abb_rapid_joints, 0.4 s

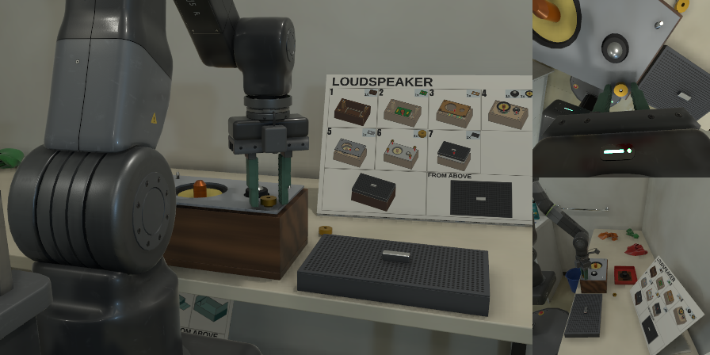R joints -2 23 110 0 47 -31, 413 -51 122, 0 1 -100, 54 -84 -1, 34. Torso joints 411. Base. Camera -392 -328 381, 91 32 -26, 32 -95 -1
MoveAbsJ [-2.0,22.8,110.0,0.5,47.2,-31.2], vmax, fine, tool0;
g_MoveTo 34.2;
Set_torso [411.3];
Set_base [0.0,0.0,0.0];

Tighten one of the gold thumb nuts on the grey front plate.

MoveAbsJ [-2.2,22.7,110.1,0.2,47.3,-82.3], vmax, fine, tool0;
Set_base [0.1,0.1,0.0];
